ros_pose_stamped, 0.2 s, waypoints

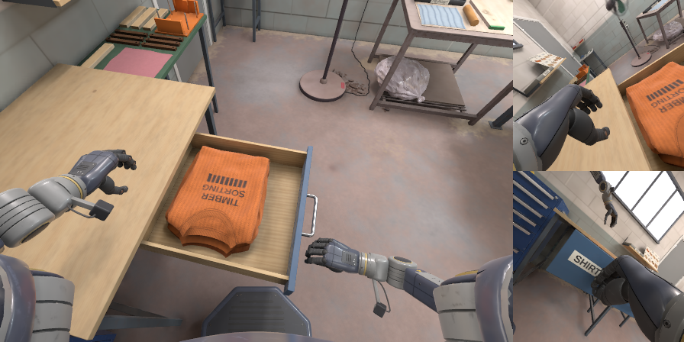R 259 -163 32, 19 62 -76, 23 73 65, 0, tips 14 42 124, 22 51 125, 4 50 125, -12 51 122, -27 53 109. L 402 320 281, 31 -5 -95, -94 14 -31, 41, tips 15 -18 124, 21 -75 125, 4 -75 125, -13 -76 121, -28 -78 109. Base. Head 0 57. Camera 101 0 776, 54 0 -84, 0 -100 0
right_pose: {position: {x: 0.2593, y: -0.1625, z: 0.0325}, orientation: {x: 0.140, y: 0.928, z: 0.341, w: 0.051}}
right_gripper: {position: 0.0000}
right_thumb: {thumb_x: 0.0141, thumb_y: 0.0423, thumb_z: 0.1236}
right_index: {index_x: 0.0218, index_y: 0.0513, index_z: 0.1254}
right_middle: {middle_x: 0.0039, middle_y: 0.0502, middle_z: 0.1252}
right_ring: {ring_x: -0.0124, ring_y: 0.0510, ring_z: 0.1219}
right_little: {little_x: -0.0270, little_y: 0.0528, little_z: 0.1089}
left_pose: {position: {x: 0.4018, y: 0.3202, z: 0.2810}, orientation: {x: -0.644, y: 0.748, z: -0.119, w: 0.103}}
left_gripper: {position: 0.0414}
left_thumb: {thumb_x: 0.0148, thumb_y: -0.0185, thumb_z: 0.1245}
left_index: {index_x: 0.0212, index_y: -0.0748, index_z: 0.1253}
left_middle: {middle_x: 0.0042, middle_y: -0.0749, middle_z: 0.1252}
left_ring: {ring_x: -0.0125, ring_y: -0.0758, ring_z: 0.1214}
left_little: {little_x: -0.0278, little_y: -0.0778, little_z: 0.1094}
base: {forward: 0.0000, left: 0.0000, turn_left: 0.000}
head: {pan: -0.001, tilt: 0.999}

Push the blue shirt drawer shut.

right_pose: {position: {x: 0.2600, y: -0.1614, z: 0.0322}, orientation: {x: 0.141, y: 0.928, z: 0.340, w: 0.051}}
right_thumb: {thumb_x: 0.0145, thumb_y: 0.0448, thumb_z: 0.1228}
right_index: {index_x: 0.0214, index_y: 0.0487, index_z: 0.1244}
right_middle: {middle_x: 0.0048, middle_y: 0.0503, middle_z: 0.1247}
right_ring: {ring_x: -0.0124, ring_y: 0.0509, ring_z: 0.1219}
right_little: {little_x: -0.0271, little_y: 0.0527, little_z: 0.1089}
left_pose: {position: {x: 0.4014, y: 0.3203, z: 0.2816}, orientation: {x: -0.645, y: 0.748, z: -0.118, w: 0.103}}
left_thumb: {thumb_x: 0.0149, thumb_y: -0.0183, thumb_z: 0.1245}
left_middle: {middle_x: 0.0042, middle_y: -0.0744, middle_z: 0.1252}
left_ring: {ring_x: -0.0125, ring_y: -0.0759, ring_z: 0.1214}
left_little: {little_x: -0.0270, little_y: -0.0772, little_z: 0.1094}
head: {pan: -0.002, tilt: 0.996}
